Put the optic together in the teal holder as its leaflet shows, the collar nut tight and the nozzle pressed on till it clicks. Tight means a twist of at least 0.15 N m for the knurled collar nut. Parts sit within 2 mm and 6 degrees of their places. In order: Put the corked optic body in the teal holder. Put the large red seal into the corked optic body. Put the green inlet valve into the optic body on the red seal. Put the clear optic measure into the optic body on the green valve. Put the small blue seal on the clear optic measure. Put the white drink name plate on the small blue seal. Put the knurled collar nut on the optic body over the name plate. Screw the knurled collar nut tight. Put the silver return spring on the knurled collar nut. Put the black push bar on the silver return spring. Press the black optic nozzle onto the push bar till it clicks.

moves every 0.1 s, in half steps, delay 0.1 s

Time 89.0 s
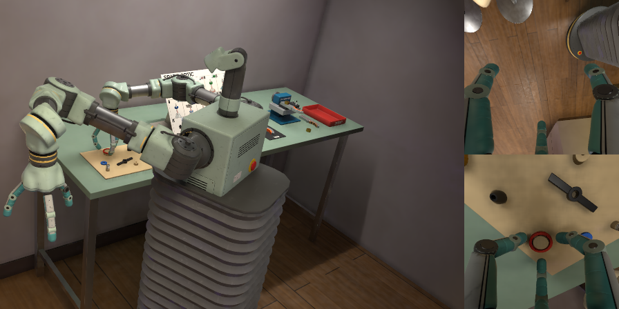C527 R417744702500600500448500414054t500465646i531517646m470517647e485674721 L419686497500600500548500588142t500582647i571459647m429459647e408637565

hold
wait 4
R504498502
hold
R504500502
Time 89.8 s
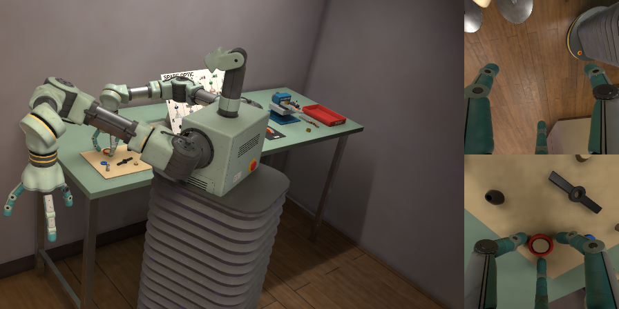C527 R417745702500600500448500414054t500465646i531517646m470517647e485675721 L419686497500600500548500588142t500582647i571459647m429459647e408637565

hold
R504498502
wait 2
Rt500504500i496498500m504498500
hold
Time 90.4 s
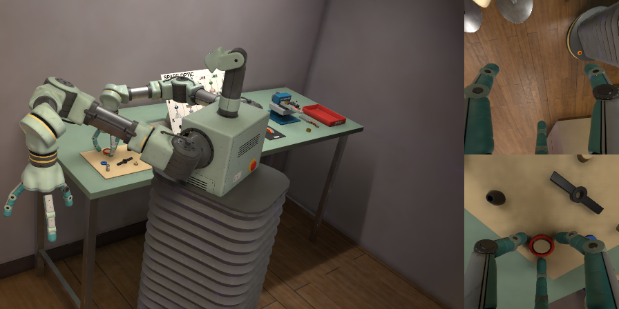C527 R417745702500600500448500414054t500465646i530517646m470517647e485675721 L419686497500600500548500588142t500582647i571459647m429459647e408637565

Rm504498500
Rt500504500i497498500m504497500
Ri497498500m504498500
Rt500504500i497498500m504498500
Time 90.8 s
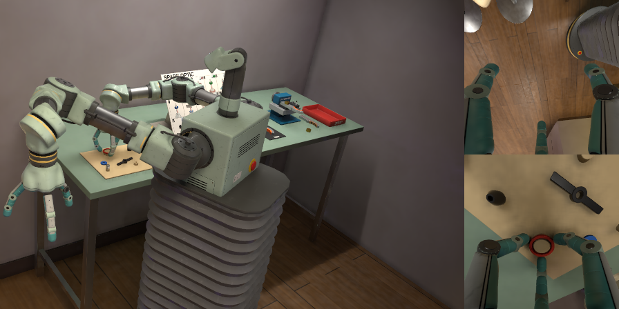C527 R417745702500600500448500414043t500470646i526515646m475514647e485675721 L419686497500600500548500588142t500582647i571459647m429459647e408637565

Rt500504500i497498500m504498500
Rt500500501i499500500m501499499
Rt500503499i495498499m505497498
Rt500504498i493496498m507496497
Rt500506498i492496498m508495498
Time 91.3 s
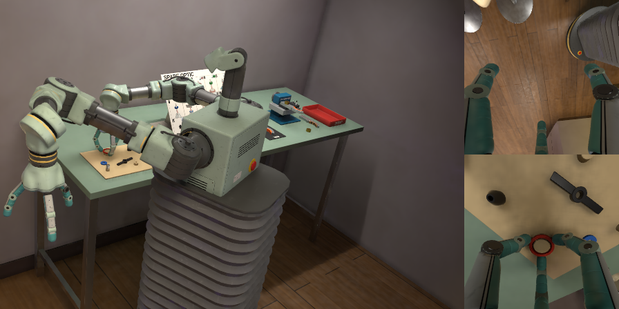C527 R417745702500600500448500414039t500472647i524514646m477513646e485675721 L419686497500600500548500588142t500582647i571459647m429459647e408637565

hold
hold
R504488500
R504474500m508496497
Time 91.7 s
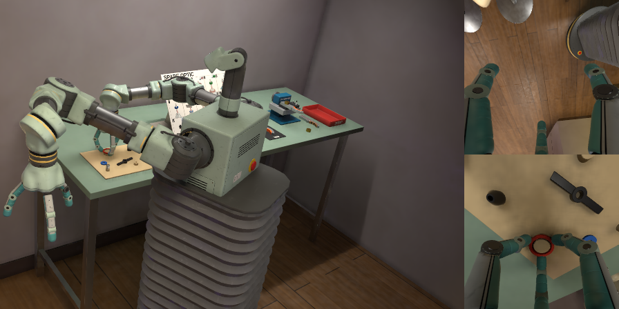C527 R417745702500600500448500414038t500472646i524514647m477513647e485675721 L419686497500600500548500588142t500582647i571459647m429459647e408637565

R504454502
R508434503
R523414512
R542400524
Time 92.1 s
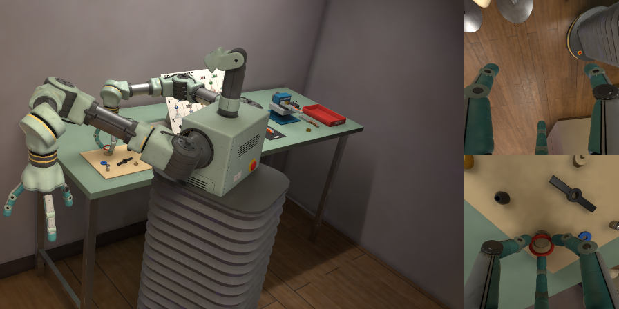C527 R418740703500600500448500414038t500472646i524514647m477513647e485671722 L419686497500600500548500588142t500582647i571459647m429459647e408637565

R567404542
R588418555
R605438565i494495497m507496497
R613450570
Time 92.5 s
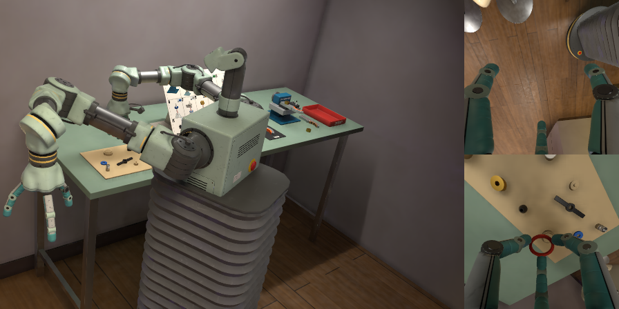C527 R428724709499600500448500414038t500472646i524514647m477513647e498661731 L419686497500600500548500588142t500582647i571459647m429459647e408637565

R616458572
R616460572e610470547
R616462572
R617462570
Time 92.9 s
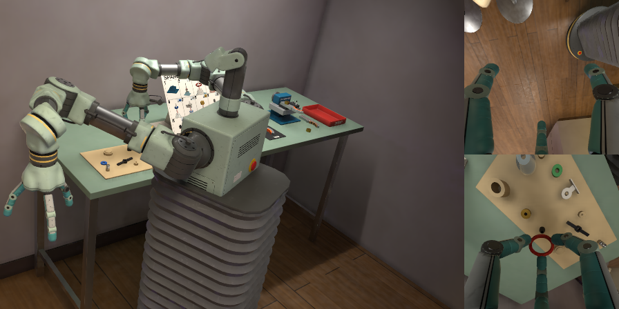C527 R446717721499600500448500414038t500472646i524513646m478513647e517656740 L419686497500600500548500588142t500582647i571459647m429459647e408637565

R617462570i493497498m506495498
R616462572
R616462572
R616462572
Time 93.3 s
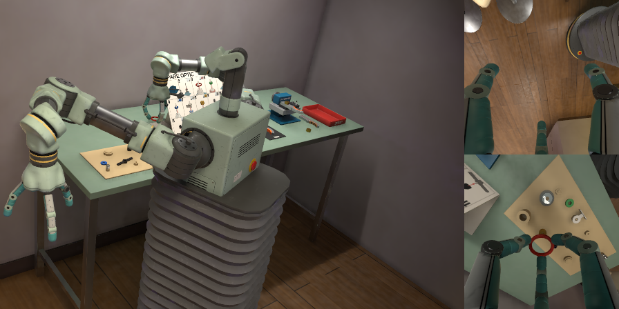C527 R464712732499600500448500414038t500472646i524513646m477513647e537654744 L419686497500600500548500588142t500582647i571459647m429459647e408637565

R617462570
R617460570
R617462570
R617464570
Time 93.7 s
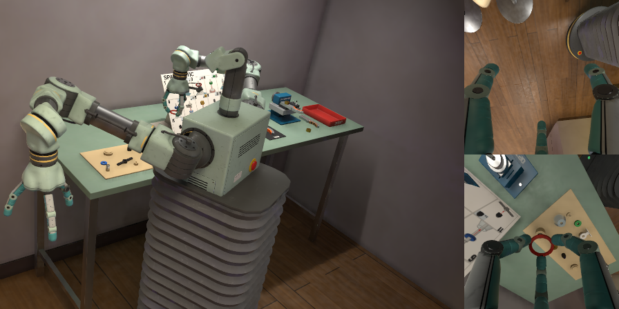C527 R482706744499600500448500414038t500472646i524513646m477513647e555653745 L419686497500600500548500588142t500582647i571459647m429459647e408637565

R616472572
R616480572
R613492570
R605502563
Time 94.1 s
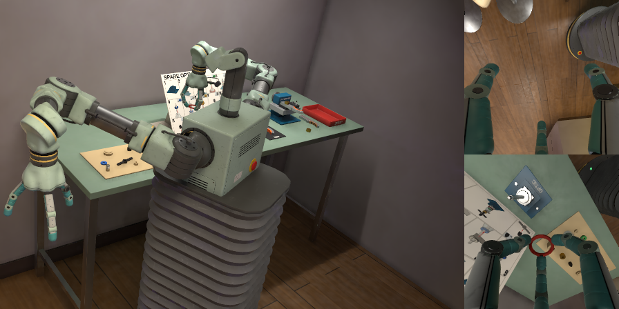C527 R501702756499600500448500414038t500472646i524513646m477513647e571657742 L419686497500600500548500588142t500582647i571459647m429459647e408637565

R588508551
R565508538
R538504521
hold
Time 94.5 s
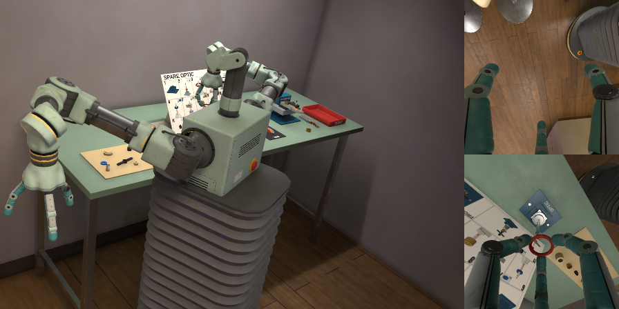C527 R514703764499600500448500414038t500472646i524513646m477513647e579661740 L419686498500600500548500588142t500582647i571459647m429459647e408637565

R508498501
hold
hold
hold
hold
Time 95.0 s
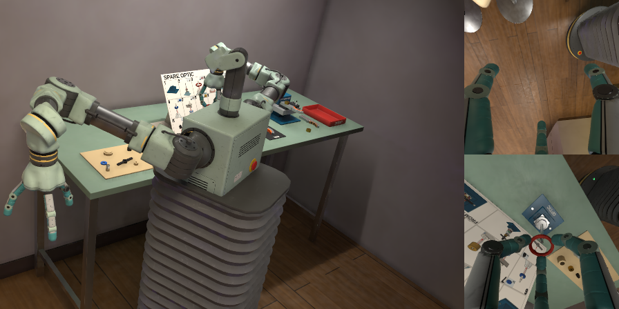C527 R516703765500600500448500414038t500472646i524513646m477513647e580661740 L419686498500600500548500588142t500582647i571459647m429459647e408637565

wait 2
R498496496
hold
Ri494496498m508496497
hold
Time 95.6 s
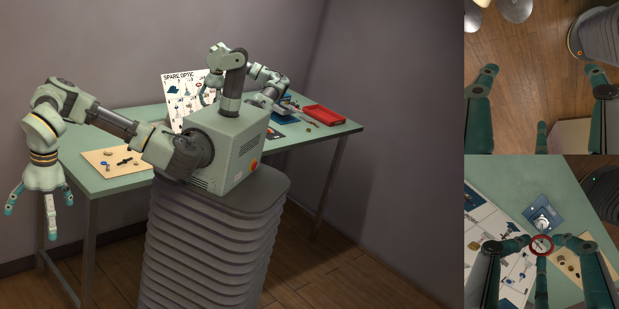C527 R515703765500600500448500414038t500472646i524513646m477513647e579661740 L419686498500600500548500588142t500582647i571459647m429459647e408637565

hold
R502514498
R500532498
R500560496
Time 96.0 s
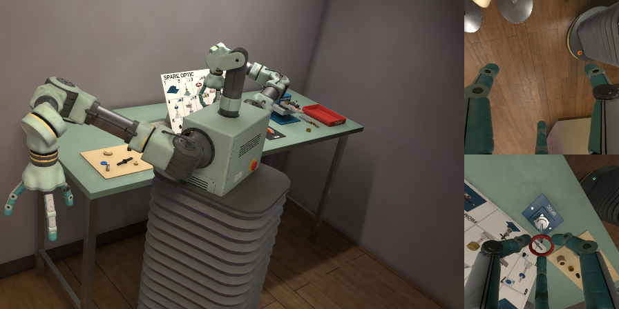C527 R515705765500600500448500414038t500472646i524513646m478513647e580661740 L419686498500600500548500588142t500582647i571459647m429459647e408637565

R500580496
R502594496
R502596498
R502586498
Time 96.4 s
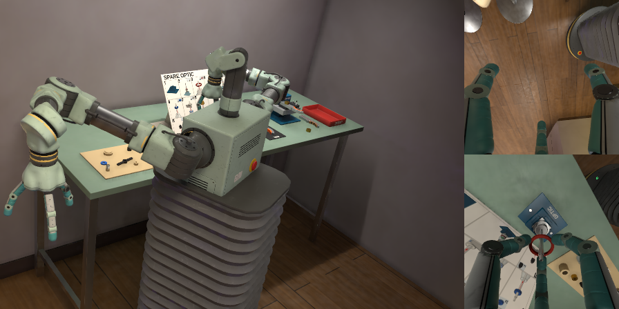C527 R515717765500600500448500414038t500472646i524513646m478513647e581663739 L419686498500600500548500588142t500582647i571459647m429459647e408637565

R502572498
R502552496
R502534496
hold
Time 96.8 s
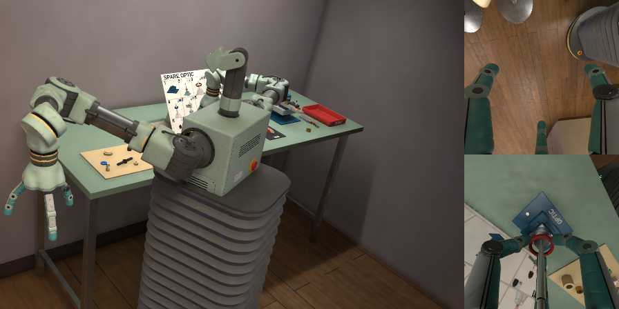C527 R515730765500600500448500414038t500472646i524513646m478513647e581665739 L419686498500600500548500588142t500582647i571459647m429459647e408637565

R500506498
hold
Rt500506498m506495497
hold
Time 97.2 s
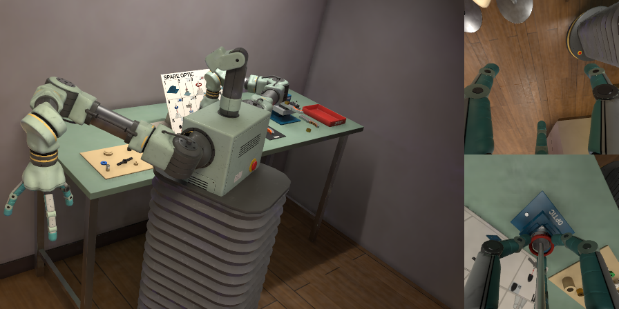C527 R515731765500600500448500414038t500472646i524513646m478513647e581665739 L419686498500600500548500588142t500582647i571459647m429459647e408637565

hold
Rt500503499i497498499m503498499
Rt500501500i500499500m500501500
Rt500498500i501501500m499501500
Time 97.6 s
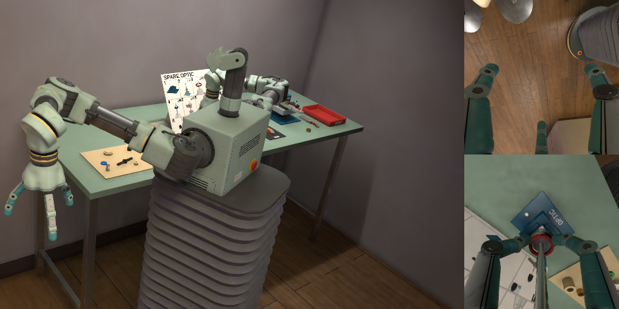C527 R515731765500600500448500414039t500471647i525513646m477513647e581665739 L419686498500600500548500588142t500582647i571459647m429459647e408637565

Rt500497500i502501500m498501500
Rt500496500i503502500m497502500
Rt500495500i505503500m494504500
Ri504503500
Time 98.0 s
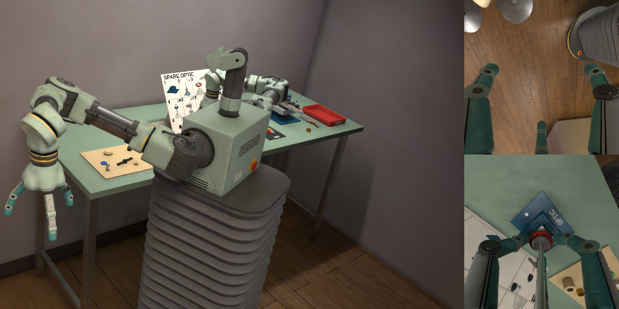C527 R515731765500600500448500414045t500468647i527514647m474515647e581665739 L419686498500600500548500588142t500582647i571459647m429459647e408637565

Rm496502500
hold
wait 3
R502476498
R502452498
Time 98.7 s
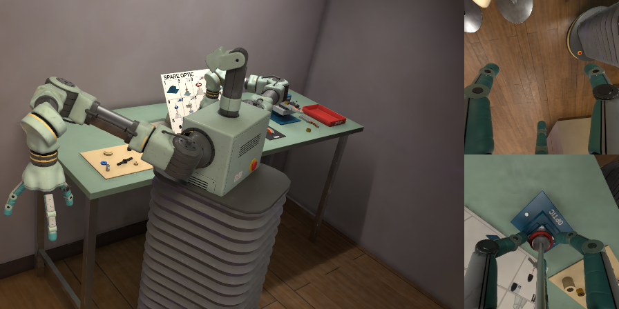C527 R515731765500600500448500414054t500465647i530517647m470517647e581665739 L419686498500600500548500588142t500582647i571459647m429459647e408637565

R502416498
R502386498
R500366496
R495362490
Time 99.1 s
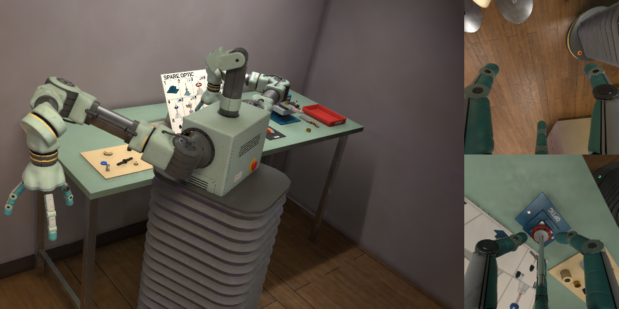C527 R515720765500600500448500414054t500465647i530517647m470517647e581664739 L419686498500600500548500588142t500582647i571459647m429459647e408637565

R477396464498498500500e469466507
R455442434498496500500e463468511
R435490408500494498500e459474513
R426524396500492498500e453480514
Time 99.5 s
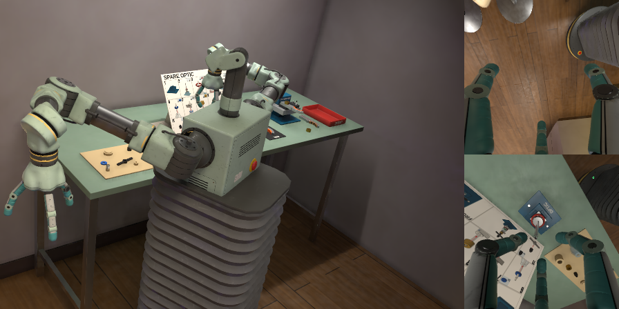C527 R511703759499600500449500414054t500465647i530517647m470517647e576659741 L419686498500600500548500588142t500582647i571459647m429459647e408637565

R423544387500492500500
R423552385498492500500
R423554385498492502500
R421554387498492502500
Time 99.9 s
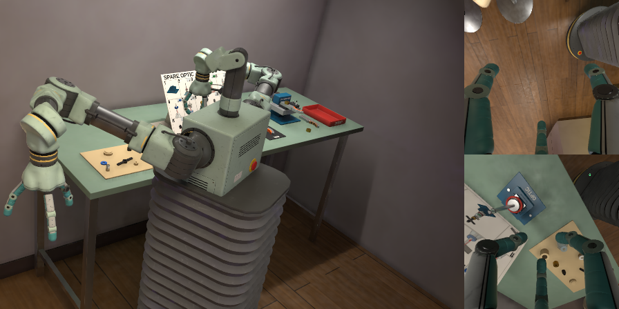C527 R498709742501600501453501412054t500465647i530517647m470517647e567657743 L419686498500600500548500588142t500582647i571459647m429459647e408637565

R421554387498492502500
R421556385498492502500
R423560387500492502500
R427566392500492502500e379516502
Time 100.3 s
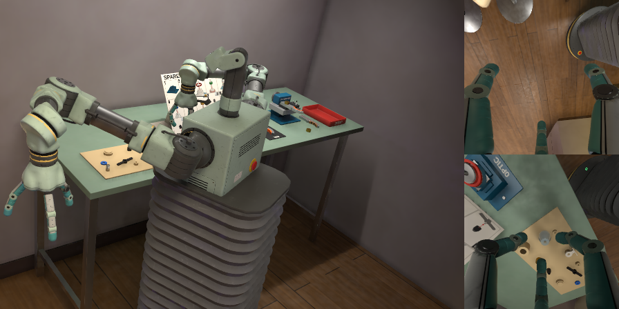C527 R485719724500600500457500410054t500465647i530517647m470517647e550657745 L419686497500600500548500588142t500582647i571459647m429459647e408637565

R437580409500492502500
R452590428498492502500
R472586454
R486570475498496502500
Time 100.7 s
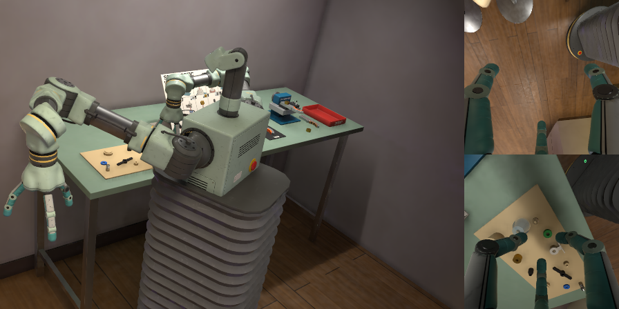C527 R475732710500600500461500408054t500465647i530517647m470517647e534663745 L419686497500600500548500588142t500582647i571459647m429459647e408637565

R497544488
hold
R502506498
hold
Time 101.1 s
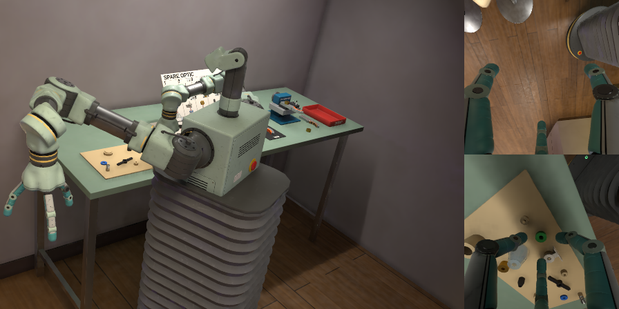C527 R474739708500600500462500407054t500465647i530517647m470517647e533666745 L419686497500600500548500588142t500582647i571459647m429459647e408637565

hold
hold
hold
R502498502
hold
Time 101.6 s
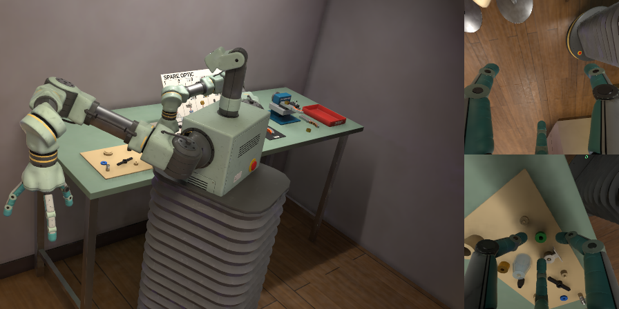C527 R474739708500600500462500407054t500465647i530517647m470517647e533666745 L419686497500600500548500588142t500582647i571459647m429459647e408637565

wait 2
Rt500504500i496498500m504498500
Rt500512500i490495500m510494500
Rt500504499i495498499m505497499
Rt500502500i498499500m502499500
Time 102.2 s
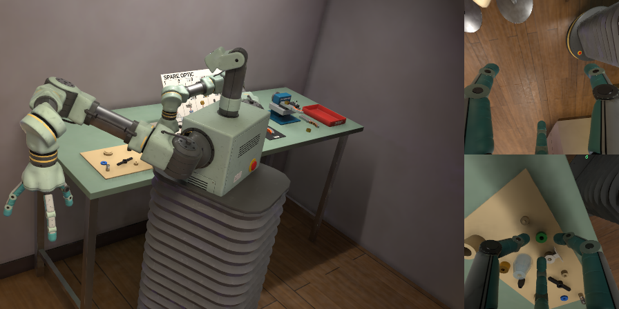C527 R474739708500600500462500407039t500473647i524514647m476514647e533666745 L419686497500600500548500588142t500582647i571459647m429459647e408637565

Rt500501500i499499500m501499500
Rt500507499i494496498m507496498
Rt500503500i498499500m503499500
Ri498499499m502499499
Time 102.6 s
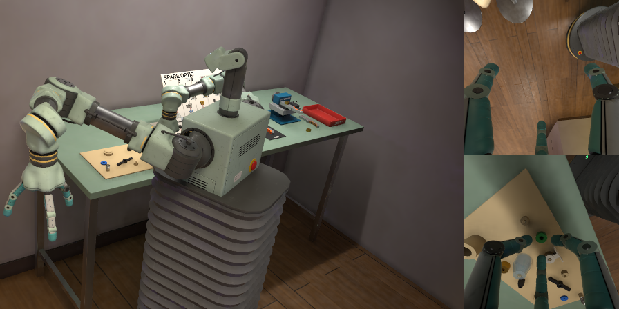C527 R474739708500600500462500407031t500476646i521512645m480512646e533666745 L419686497500600500548500588142t500582647i571459647m429459647e408637565

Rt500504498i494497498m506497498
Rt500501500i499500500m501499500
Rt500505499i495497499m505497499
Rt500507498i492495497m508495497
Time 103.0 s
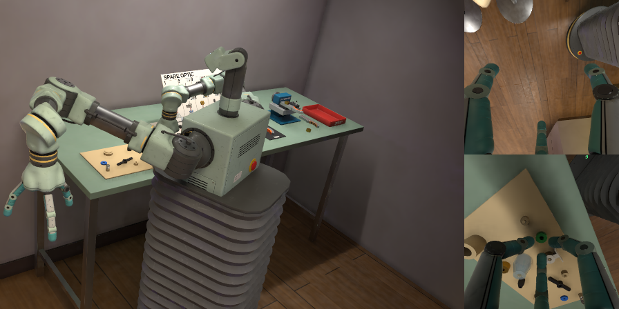C527 R474739708500600500462500407027t500478646i518511645m482510645e533666745 L419686497500600500548500588142t500582647i571459647m429459647e408637565

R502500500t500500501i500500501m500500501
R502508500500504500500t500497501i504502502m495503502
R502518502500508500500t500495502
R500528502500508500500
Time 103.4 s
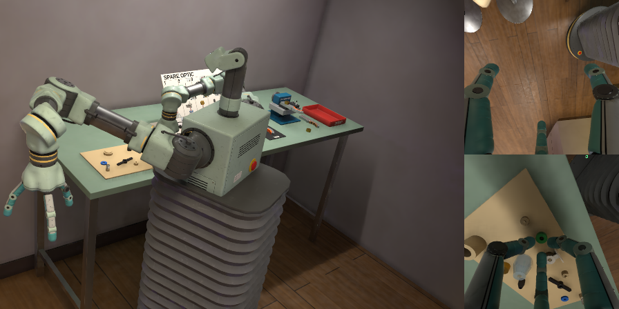C527 R474741708500600500461500408027t500478646i518511646m482511646e533667745 L419686497500600500548500588142t500582647i571459647m429459647e408637565

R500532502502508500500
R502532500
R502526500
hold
